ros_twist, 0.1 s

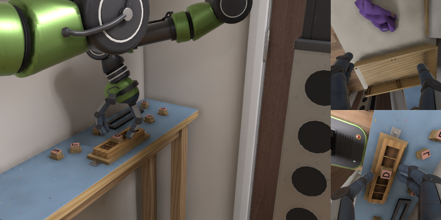R 387 56 58, 11 10 -99, 92 38 14, 49, tips 0 -34 146, 12 34 147, -12 32 147. L 281 728 218, 4 2 -100, 94 -33 3, 126, tips 0 75 145, 12 -74 147, -12 -74 147. Base. Camera -194 788 484, 47 -80 -37, -86 -51 0

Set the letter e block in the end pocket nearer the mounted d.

right_twist: {linear: {x: 0.079, y: 0.089, z: 0.029}, angular: {x: 0.49, y: -0.89, z: -0.53}}
right_gripper: {position: 0.048}
right_thumb: {thumb_x: 0.000, thumb_y: 0.000, thumb_z: 0.000}
right_index: {index_x: 0.000, index_y: 0.000, index_z: 0.000}
right_middle: {middle_x: 0.000, middle_y: 0.000, middle_z: 0.000}
left_twist: {linear: {x: 0.000, y: 0.000, z: 0.000}, angular: {x: 0.00, y: 0.00, z: 0.00}}
left_gripper: {position: 0.126}
left_thumb: {thumb_x: 0.000, thumb_y: 0.000, thumb_z: 0.000}
left_index: {index_x: 0.000, index_y: 0.000, index_z: 0.000}
left_middle: {middle_x: 0.000, middle_y: 0.000, middle_z: 0.000}
cmd_vel: {linear: {x: 0.000, y: 0.000}, angular: {z: 0.00}}
